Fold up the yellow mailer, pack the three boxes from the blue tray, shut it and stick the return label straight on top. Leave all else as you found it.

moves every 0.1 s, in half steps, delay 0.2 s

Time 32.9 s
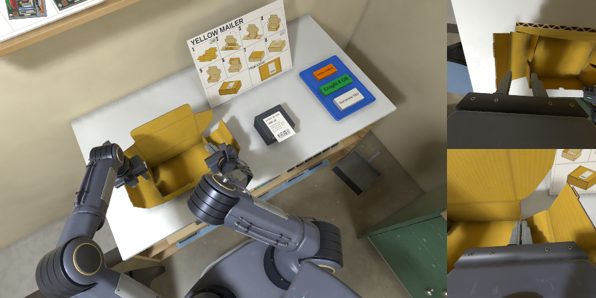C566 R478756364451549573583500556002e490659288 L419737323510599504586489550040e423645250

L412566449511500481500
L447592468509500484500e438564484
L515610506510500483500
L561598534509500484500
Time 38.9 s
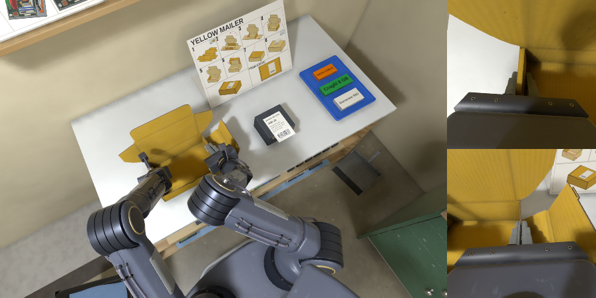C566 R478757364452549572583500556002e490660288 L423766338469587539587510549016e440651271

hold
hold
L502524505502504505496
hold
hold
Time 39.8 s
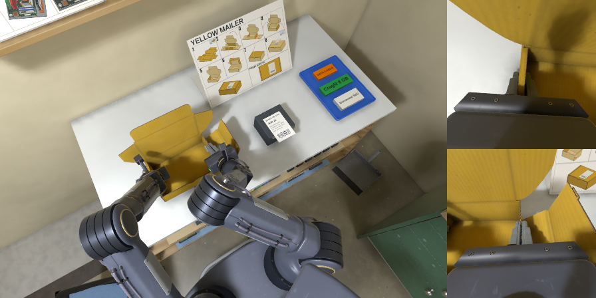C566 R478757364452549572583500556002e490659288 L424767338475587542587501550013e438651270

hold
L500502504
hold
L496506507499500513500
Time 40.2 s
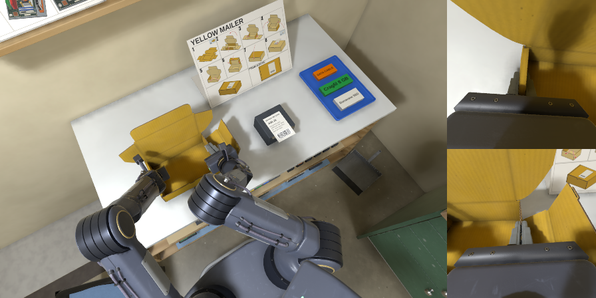C566 R478756364452550572583500555002e490659287 L424767337476588541587500549010e437650269

L491512511496502528503
L489512512493502533500
L490512510490498534497
L492516507493496526500
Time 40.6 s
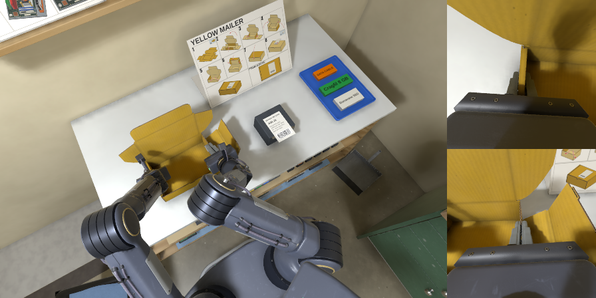C566 R478756364452550573584500555002e490659287 L424767337471587539588508548013e441650271

L494520506499494513491
L499524506508494498490
L502526508515494481491
L502528508514496483500
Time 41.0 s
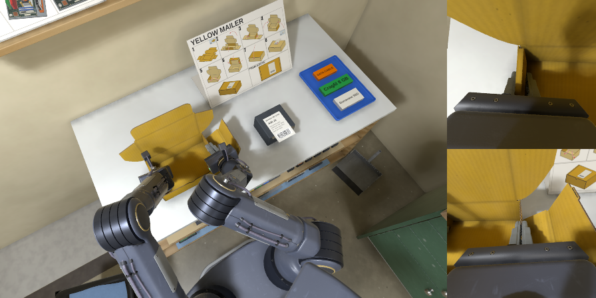C566 R478756364453549573584500554002e490659287 L423766338464586537587517546019e444651273

hold
hold
hold
hold
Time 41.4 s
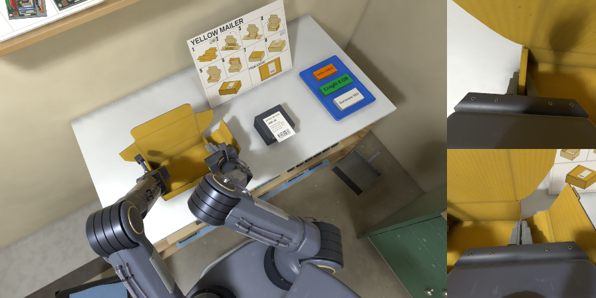C566 R478756364453549573584500555002e490659288 L424767339474586543587501549012e441650271

hold
hold
hold
R497500498 L498520503
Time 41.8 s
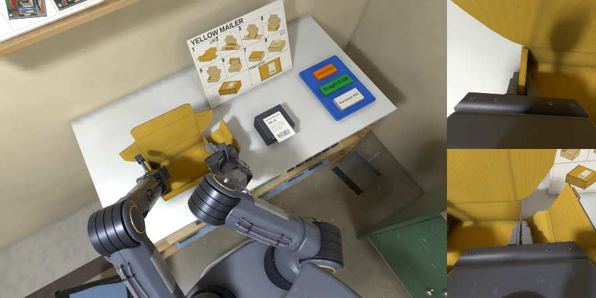C566 R478756364453549573584500555002e490659287 L424767339474586543587502549012e442650271

L498518503
L498516503
hold
L497516505
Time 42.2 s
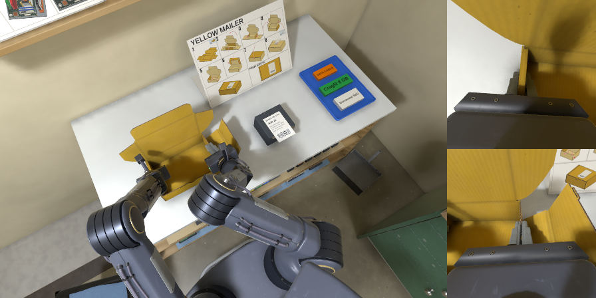C566 R478756364453549573584500555002e490659287 L424767339474586543587502549012e441650271

hold
hold
R497500498500498500538 L497516505502500505506
hold
hold
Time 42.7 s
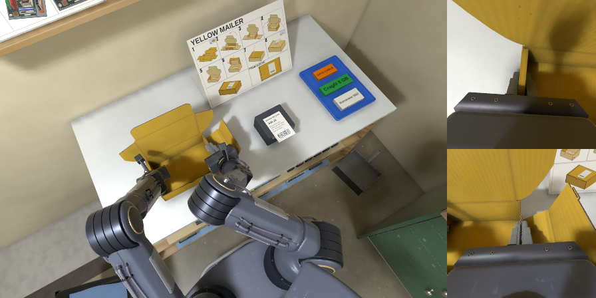C566 R478756364453549573584500555002e490659287 L424767339474587543587502549012e441650271

hold
hold
hold
R503494499
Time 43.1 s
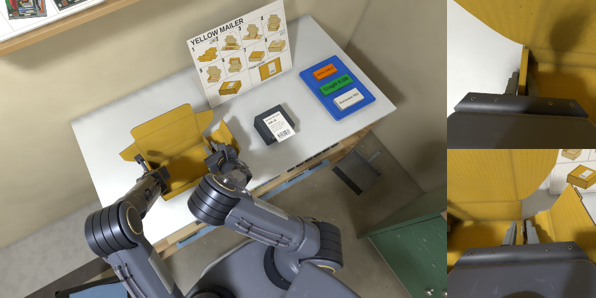C566 R478756364452549573583500555027e490659287 L424767339474587542587501550018e441650271

R509466489
R515440481497500498500
R524440490477502492500
R529452502458504486500
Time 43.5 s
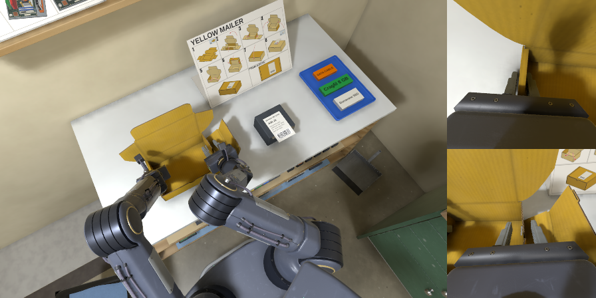C566 R478754363452549572583500555040e492656286 L424767339474587542587501550018e441650271

R533460507453504481500
R531462506455504482500
R530464508459506484500
R529466509463504484500e639492566
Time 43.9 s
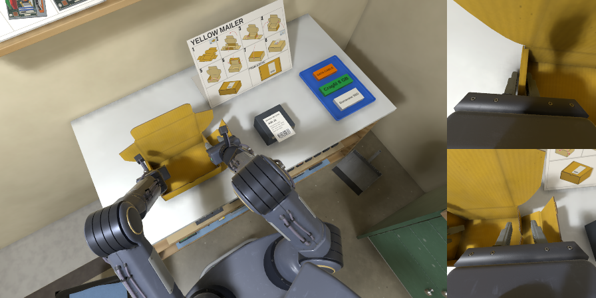C566 R484742362459570558585506553040e519634290 L424767339474587543587501550018e441650271

R530466508462502486500e603506553
R541486513455498486500e568520554
R557508525447494489500e548536570
R567520532442490493500e531550579
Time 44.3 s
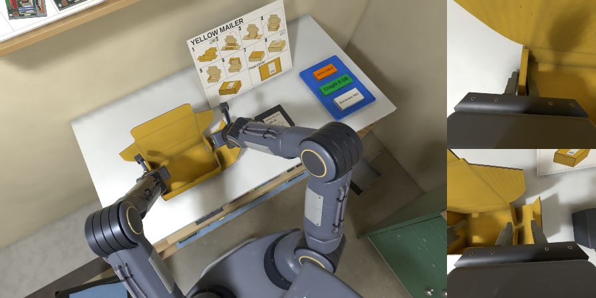C566 R490735364470588536587510548040e549630304 L424767339475587543587501550018e440650271

R568522533444488494500
R575542537456492501500
R578572537476498510500
R536604513487500516500
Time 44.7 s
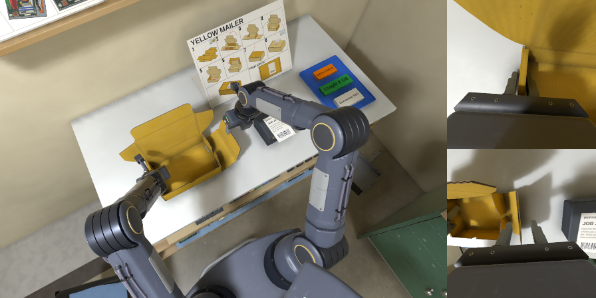C566 R504737371476597496585524547040e557640319 L424767339475587542587501550018e440650271

R468620480492500518500
R439592466494500515500
R448534471497500510500
R459492475493500512500
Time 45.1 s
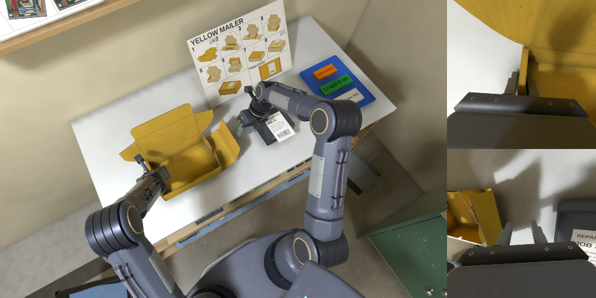C566 R510758374466592482581539544040e560654333 L424767339475587543587501550018e440650271

R463474477489500519500
R462460479490500517500
R456450476
R449452472504500493500
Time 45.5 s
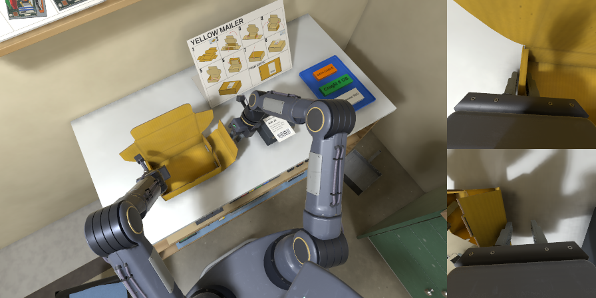C566 R500760369456587477576550541040e561657335 L424767339474587542587501550018e440650271

R444462469510500483500
R442478468512500479500
R446490470512500479500
R451502473509500484500
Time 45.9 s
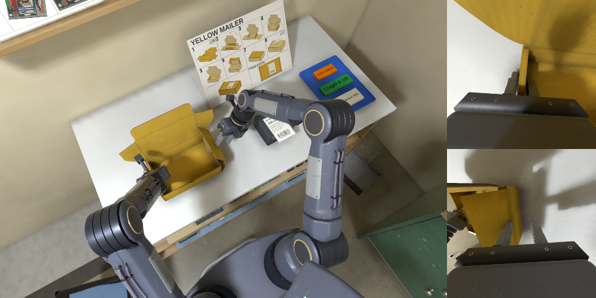C566 R490750363458588478578547542040e555650330 L424767339475587542587501550018e440650271

R458514477505500491500
R468526491520504493500
R479536509544510490500
R483540518555512492500
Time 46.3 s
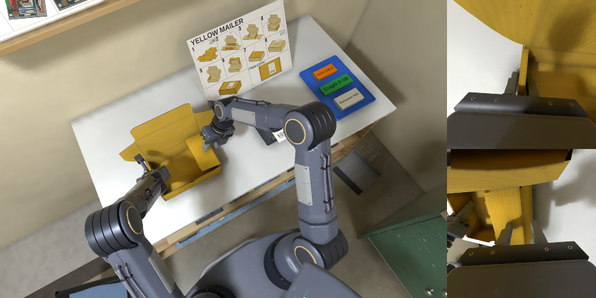C566 R479750358469594484583535544040e543647326 L424767339474587542587501550018e441650271

R485542523556508494500
R484544528550506496500
R484542528546504496500
R488528521533500498500
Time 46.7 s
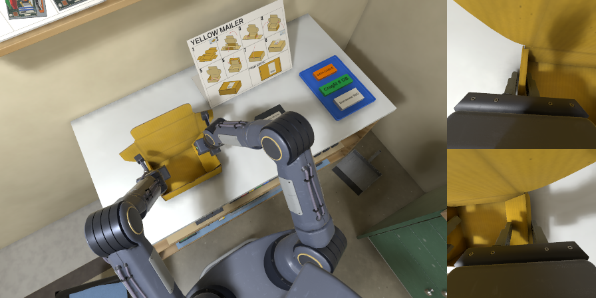C566 R475759361475595521587513547041e527644315 L424767339474587543587501550018e440650271

R494510510516500500500
hold
hold
R508502507500500500490
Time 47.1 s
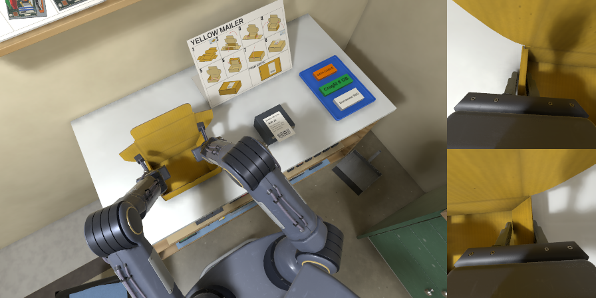C566 R472764365477587543588500548041e509648304 L424767339474587543587501550018e441650271

R512500511502498501490
R517500514502498501471
R523500517502500501500
R518502512504502497500
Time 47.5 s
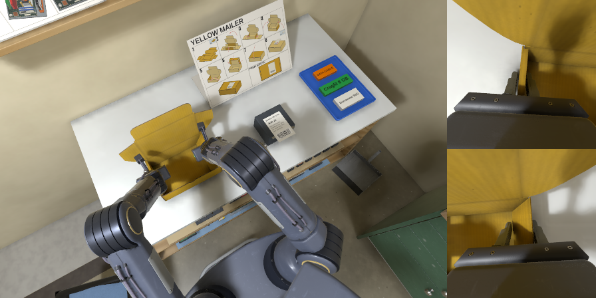C566 R472765366476587543587500548041e509648305 L424767339474587543587501550018e441650271

R515504510506502494500
R504516505
R505528503503500495500
R507528504508500486500
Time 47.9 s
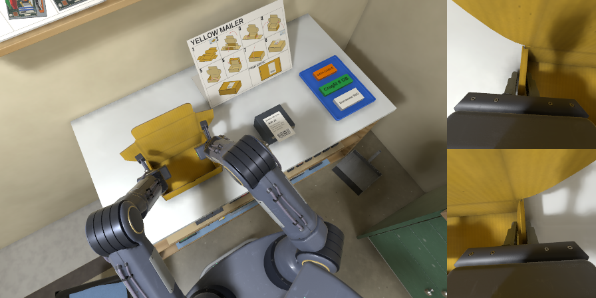C566 R475765368477586545588498548016e509648305 L425767339474587542587502549018e441650271

R510524506511500476495
R509522505515500474500
R506520506515500477500
R503522504
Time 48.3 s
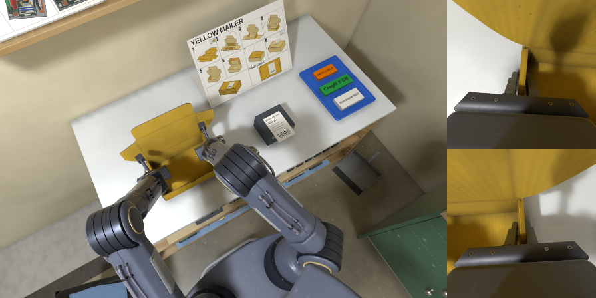C566 R476766368484587548587489548015e503650301 L425767339474587543587502549018e441651271

R499526502504502497500
R497530498494502515500
R493532496487502527500
R494532499492500518500 L494516503502502505500
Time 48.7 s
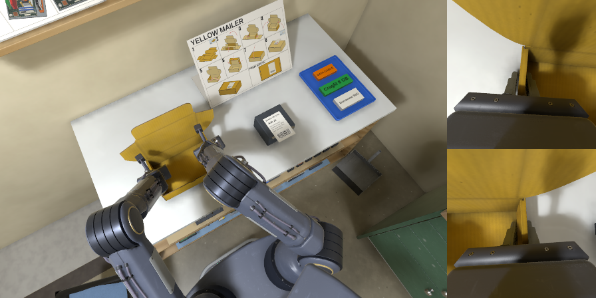C566 R477766368489586550586483548019e499652297 L425767339474587543587502549018e441651271

R497528501502498505500 L494516503
R499526502
hold
hold
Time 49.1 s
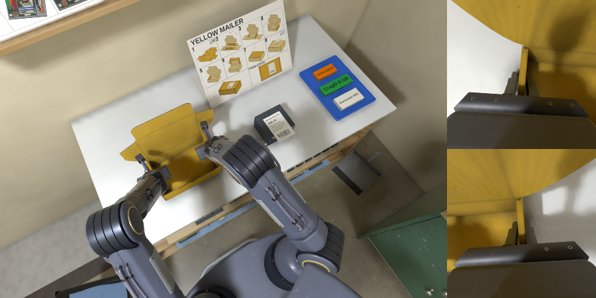C566 R476767368478587544588498548014e509649306 L425767339474587543587502549018e441651271

hold
hold
R499500502500500500500 L499500502500500500500
hold
hold
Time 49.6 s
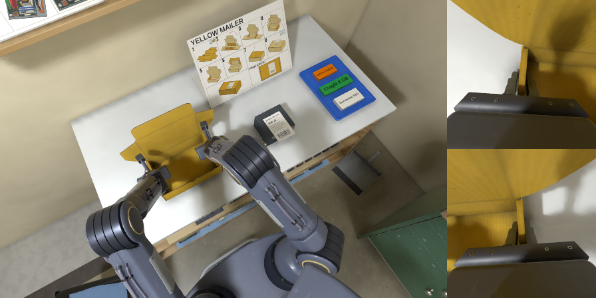C566 R476767368479588543588498548013e508649306 L425767339475587542587502549018e441651271

L494500506
R502504497
hold
R504506497504500497500
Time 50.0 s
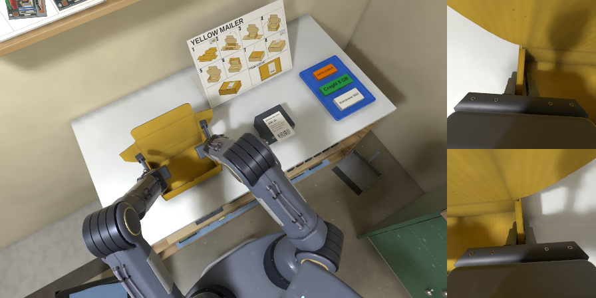C566 R475766368478588543588498548011e510649307 L425766339475587542587502549018e440650270

R507512499512498486500
R511516501519498478500
R511518501520498477500
R511518501517502477500 L497504501
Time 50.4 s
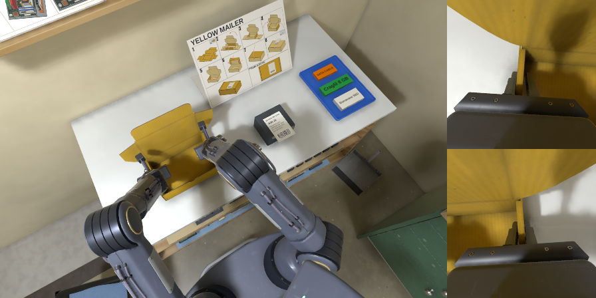C566 R476766369483587547587491549014e506650303 L425766339475587542587502549018e440650271

R509522500510504487500
R505528498503504499500
R502532497493504517500
R498532495488502525500
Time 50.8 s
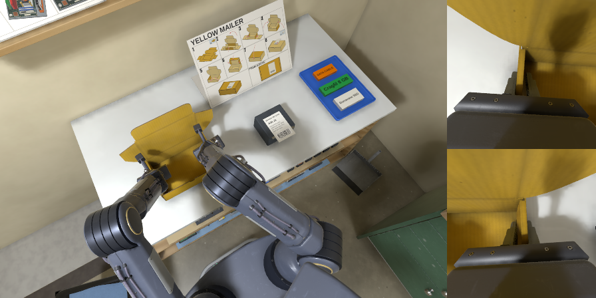C566 R476766369488585551585482550019e499653296 L425766339475587542587502549018e441650271

R500530496494500515500
hold
hold
hold
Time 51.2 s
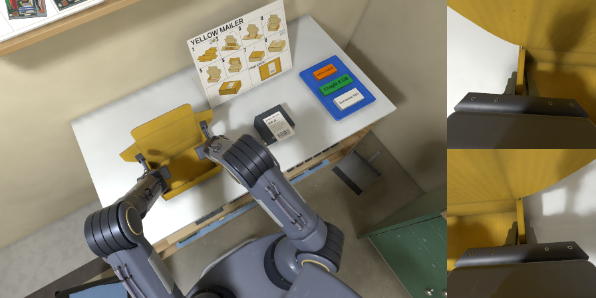C566 R475767368478587544587498549014e509649306 L425766339475587542587502549018e440650271

R504512500506500501540 L497500501502500501506
R504496500506500501540 L497492501
R504470500505498503540 L497468501
R501442498503498502540 L497440501500500500500
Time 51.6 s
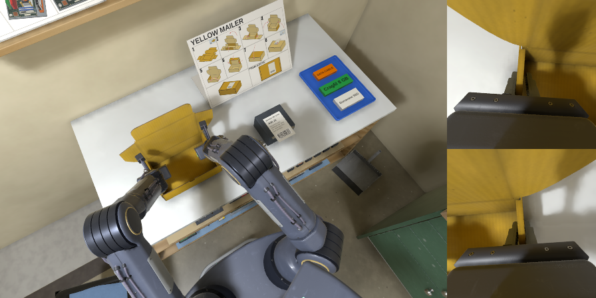C566 R475767368479587544588497548013e508649306 L425766339475587542587501549018e440650270

R503418495492500498540 L500418496491498495500
R506406494479500493540 L502408492483498489500
R538424498481500494539 L503420474483502486500
R588460503490500497500 L502448446487502486500
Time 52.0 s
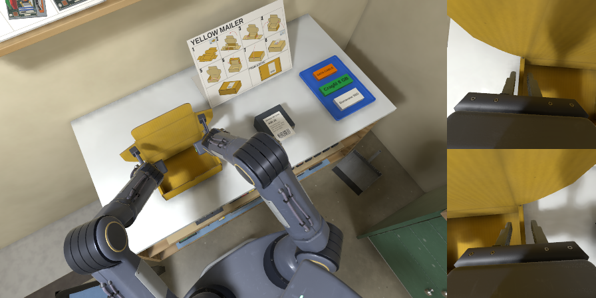C566 R476753368480589540587498549048e516642303 L424753339477589538587501550024e435646262

R622488504 L500470427490502485500
R626496504498496499500 L498474426492502486500
R623498505497486498500 L495474426493500487500
R625498505495476497500 L498474426492500486500
